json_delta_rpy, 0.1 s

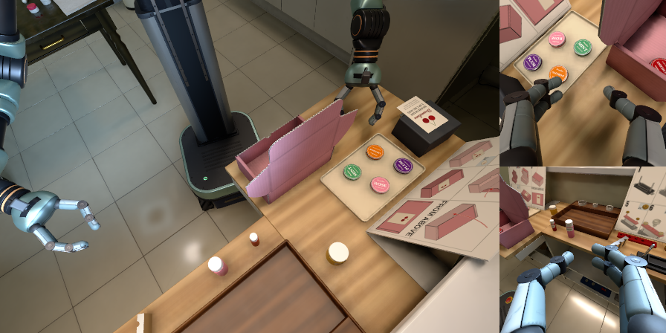R 552 -316 180, 59 69 -42, 76 -65 2, 26, tips 0 -22 145, 12 21 147, -12 21 147. L 427 410 94, 57 -24 -79, -51 -85 -10, 61, tips 0 40 145, 12 -38 146, -12 -39 147. Base. Camera 830 39 731, -49 5 -87, 29 95 -11

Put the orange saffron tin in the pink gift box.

{"left": {"position": {"x": 13.1, "y": 6.5, "z": -4.4}, "rotation": {"roll": -0.2, "pitch": -0.1, "yaw": 4.0}}}
